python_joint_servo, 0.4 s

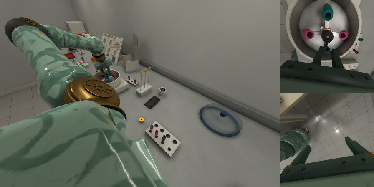R joints 91 31 80 94 48 132 8, 198 -677 197, 0 0 -100, 0 -100 0, 110. L joints 63 125 -85 84 140 -74 71, 158 724 153, 12 0 -99, 98 13 12, 27. Torso joints 287. Base. Head 65 43. Camera 122 75 527, 31 66 -68, 91 -42 0
right.servo_j([1.597, 0.545, 1.396, 1.636, 0.837, 2.297, 0.145])
right.gripper.move(0.110)
left.servo_j([1.104, 2.175, -1.484, 1.470, 2.444, -1.287, 1.244])
left.gripper.move(0.027)
torso.move(0.287)
base.move(0.000, 0.000, 0.000)
head.move(1.132, 0.751)

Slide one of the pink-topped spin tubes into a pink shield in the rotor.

left.servo_j([1.146, 2.196, -1.404, 1.499, 2.469, -1.449, 1.100])
